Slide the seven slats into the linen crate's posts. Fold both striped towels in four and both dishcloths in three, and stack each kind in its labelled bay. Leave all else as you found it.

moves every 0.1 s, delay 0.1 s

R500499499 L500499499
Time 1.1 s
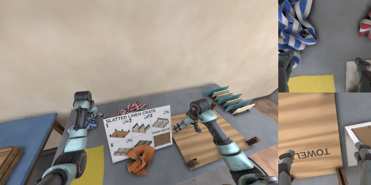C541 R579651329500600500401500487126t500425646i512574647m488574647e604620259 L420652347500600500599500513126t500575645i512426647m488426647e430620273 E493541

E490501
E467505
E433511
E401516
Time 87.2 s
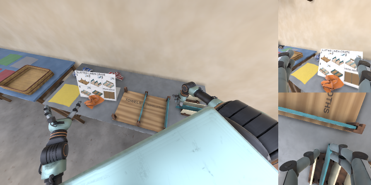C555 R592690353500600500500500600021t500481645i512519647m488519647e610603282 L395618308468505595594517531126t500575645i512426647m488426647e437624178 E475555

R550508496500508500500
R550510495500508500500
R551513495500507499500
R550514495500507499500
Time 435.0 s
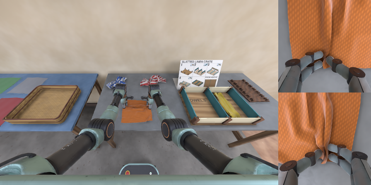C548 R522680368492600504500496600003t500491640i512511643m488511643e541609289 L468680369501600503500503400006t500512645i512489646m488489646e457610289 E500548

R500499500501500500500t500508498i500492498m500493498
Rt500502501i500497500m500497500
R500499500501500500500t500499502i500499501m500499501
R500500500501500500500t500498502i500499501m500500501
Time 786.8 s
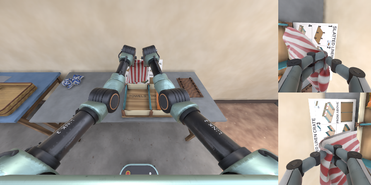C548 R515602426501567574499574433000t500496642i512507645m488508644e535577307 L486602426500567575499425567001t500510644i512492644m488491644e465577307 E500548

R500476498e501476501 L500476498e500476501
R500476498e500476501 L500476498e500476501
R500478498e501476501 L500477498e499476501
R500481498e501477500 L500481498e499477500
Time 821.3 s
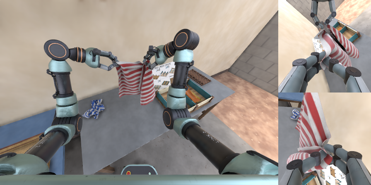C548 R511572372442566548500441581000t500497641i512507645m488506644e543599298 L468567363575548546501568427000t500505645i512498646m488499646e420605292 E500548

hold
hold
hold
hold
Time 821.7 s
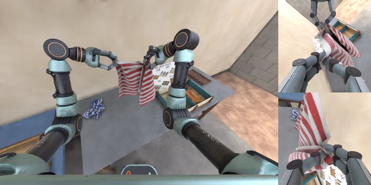C548 R511572372442566548500441581000t500497641i512507645m488506644e543599298 L468566363574548547501569428000t500505645i512498646m488499646e420605292 E500548

Rt500516490i500485492m500487493
Rt500502498i500497497m500499498
Rt500486503i500510501m500511502
Rt500481504i500513502m500514502
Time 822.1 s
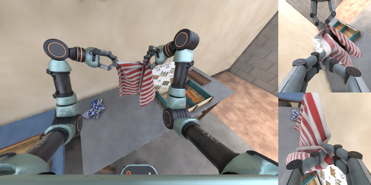C548 R511572372442566548500441581000t500496641i512508645m488508644e543599298 L468566363574548547501569428000t500505645i512498646m488499646e420605292 E500548

Rt500480504i500514502m500514502
Rt500490502i500508501m500508501
Rt500498501i500503501m500503501
Rt500501500
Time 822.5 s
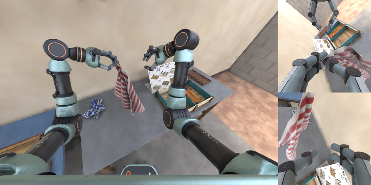C548 R511572372442566548500441581028t500476646i512522646m488521646e543599298 L468566363574548547501569428000t500505645i512499646m488499646e420605292 E500548

hold
Ri500499500
hold
hold
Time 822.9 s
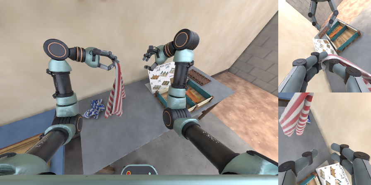C548 R511572372442566548500441581027t500478645i512522647m488522647e543599298 L468566363574548547501569428000t500505645i512499646m488499646e420605292 E500548

hold
hold
R506499496 L501497499
R514499493499500501500 L502495498
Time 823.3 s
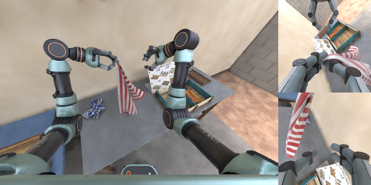C548 R511572371442566548500441581027t500478645i512521647m488522647e543599298 L468566363574548547501569428000t500505645i512499646m488499646e420605292 E500548

R524500489499499502500 L504493498501500501500
R532500486499498503500 L505491497
R537500484498497503500 L507489497
R539500483498497504500 L507489497500500501500
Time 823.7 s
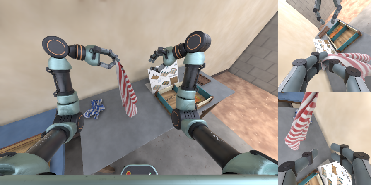C548 R519572368440565547500442582027t500478645i512521647m488522647e553601298 L470564363574548547500570428000t500505645i512499646m488499646e422603294 E500548

R534503483497497505500 L507492497500499502500
R529507484497497506500 L507493497
R525516486497496506500 L507495497
R523527487496496506500 L507496497501500500500
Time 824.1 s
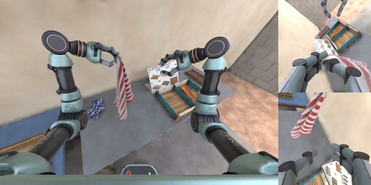C548 R535574361433562541501446584027t500478645i512521647m488522647e576604295 L472560362573549548500570428000t500505645i512499646m488499646e425601297 E500548

R522537487496496506500 L508496497
R521544487496496506500 L508496497
R519550488496496506500 L509497497
R516553490496496507500 L508497497501499501500
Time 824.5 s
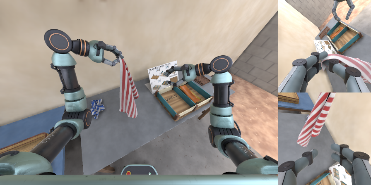C548 R543588356427559534500450587027t500478645i512521647m488522647e593610281 L475559361573549548500570429000t500505645i512499646m488499646e430601298 E500548

R511551493497497506500 L508497497
R508551494497497506500 L508497497
R504548496495499507500 L508497497
R501544498493502507500 L507498498
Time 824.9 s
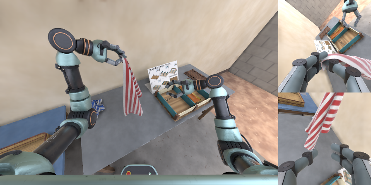C548 R548613353419552527501455590027t500478645i512521647m488522647e600616267 L480558361572549549500571429000t500505645i512499646m488499646e435601299 E500548

R498543497492504508500 L508498497
R496541496491505508500 L508498497
R493543495490506508500 L508497497501499501500
R491542495491506508500 L508497497
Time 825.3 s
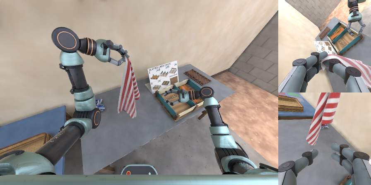C548 R547629352415546525509466594027t500478645i512521647m488522647e596620260 L483558360572549549500571429000t500505645i512499646m488499646e440601299 E500548

R489542494491506508500 L508498497
R487542493491506508500 L507498497
R484543492491506509500 L507498498
R482542492491505509500 L508498498
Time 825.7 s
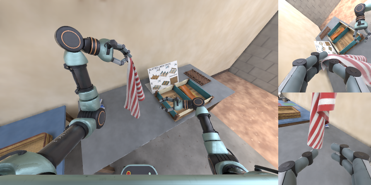C548 R542650350412538527522483596027t500478645i512521647m488522647e589625255 L486557360571550550500571430000t500505645i512499646m488499646e446601299 E500548

R483537492492505507500 L507499498
R485532493493504505500 L506499497
R488524494494503504500 L504499497
R491514496496502503500 L503499498
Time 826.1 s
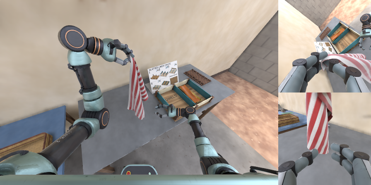C548 R535665347410532529529497596027t500478645i512521647m488522647e581629253 L490557359571550550500571430000t500505645i512499646m488499646e451600299 E500548

R495507497
hold
hold
hold
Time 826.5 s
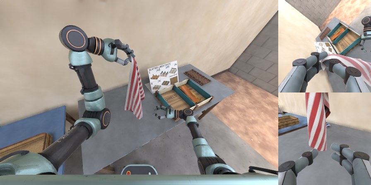C548 R533668347410531529531500595027t500478645i512521647m488522647e579630253 L490557359571550550500571430000t500505645i512499646m488499646e452600299 E500548

hold
hold
hold
hold
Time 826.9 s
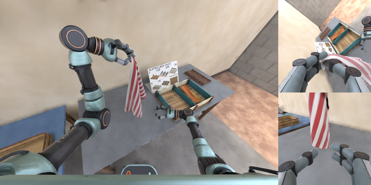C548 R533667347410531529531500595027t500478645i512521647m488522647e579630253 L490557359571550550500571430000t500505645i512499646m488499646e452600299 E500548

hold
R500499500 L499500498
hold
hold
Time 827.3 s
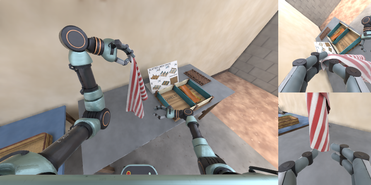C548 R533667347410531529531500595027t500478645i512521647m488522647e579629253 L490557359571550550500571430000t500505645i512499646m488499646e452600299 E500548

R499500499
hold
hold
hold
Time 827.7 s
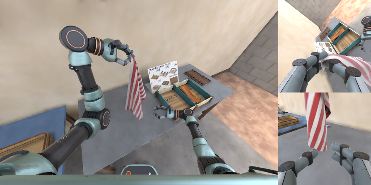C548 R533668347410531529531500595027t500478645i512521647m488522647e579629253 L490557359571550550500571430000t500505645i512499646m488499646e452600299 E500548

hold
hold
hold
R500499499 L499499498
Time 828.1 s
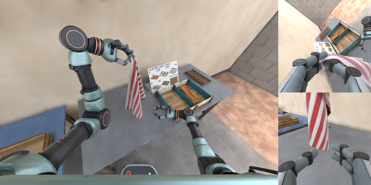C548 R533668347410531529531500595027t500478645i512521647m488522647e579629253 L490557359571550550500571430000t500505645i512499646m488499646e452600299 E500548

hold
hold
hold
L500499499
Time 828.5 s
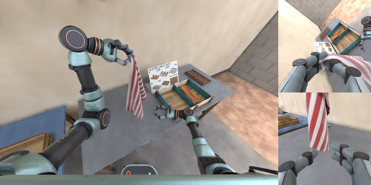C548 R533668347410531529531500595027t500478645i512521647m488522647e579629253 L490557359571550550500571430000t500505645i512499646m488499646e452600299 E500548

hold
hold
hold
hold
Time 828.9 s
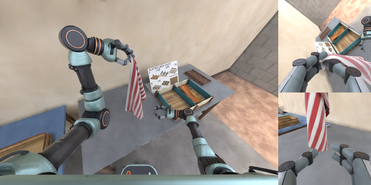C548 R533668347410531529531500595027t500478645i512521647m488522647e579629253 L490557359571550550500571430000t500505645i512499646m488499646e452600299 E500548

hold
hold
hold
hold
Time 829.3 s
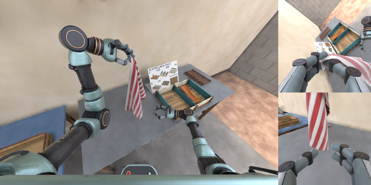C548 R533668347410531529531500595027t500478645i512521647m488522647e579629253 L490557359571550550500571430000t500505645i512499646m488499646e452600299 E500548

hold
hold
hold
hold
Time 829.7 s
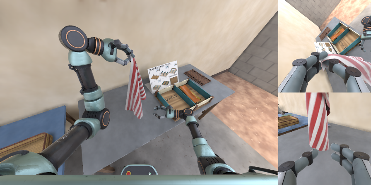C548 R533668347410531529531500595027t500478645i512521647m488522647e579629253 L490557359571550550500571430000t500505645i512499646m488499646e452600299 E500548

hold
hold
hold
hold
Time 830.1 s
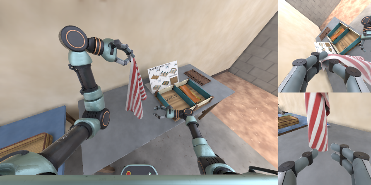C548 R533668347410531529531500595027t500478645i512521647m488522647e579629253 L490557359571550550500571430000t500505645i512499646m488499646e452600299 E500548

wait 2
L499499499497498498500
L499499499493495496500
L500499498489492493500
L500500498485489490500
